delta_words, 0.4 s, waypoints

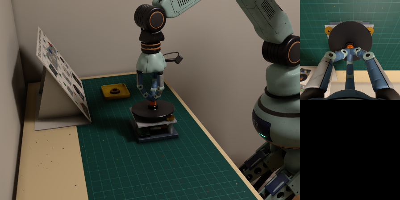R -9 497 1185, 0 100 0, -29 0 -96, 0, tips 0 -7 147, 6 3 146, -6 3 147. Base. Camera 621, -1 40 92, 100 3 0

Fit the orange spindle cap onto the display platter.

R right 1 up 2 near 1 tipaway 0 open 8t500514492i483490488m519490488 B500500500
